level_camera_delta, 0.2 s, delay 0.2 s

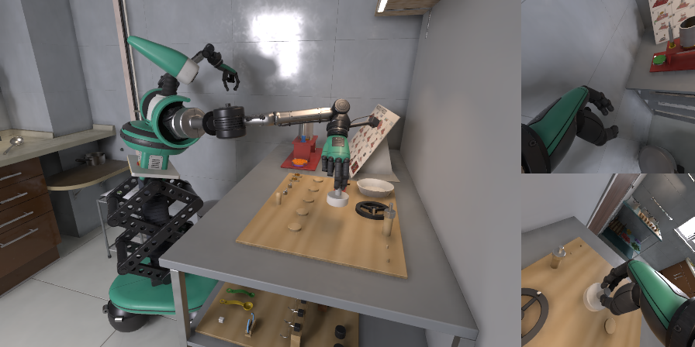R 228 319 777, 0 100 -5, -21 -5 -98, 10, tips 15 34 124, 24 59 125, 6 61 125, -10 43 56, -22 42 51. L -160 118 1671, 5 100 3, -89 6 -45, 28, tips 16 -25 124, 24 -68 126, 6 -68 125, -10 -40 66, -22 -39 59. Base. Camera 447, 0 35 94, 100 0 0

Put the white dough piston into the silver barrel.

R500468601500474500490t501512496i499494498m500494498r500500500l501500500 L500500500500500500499t500500500i500500500m500500500r500500500l500500500 B500500500
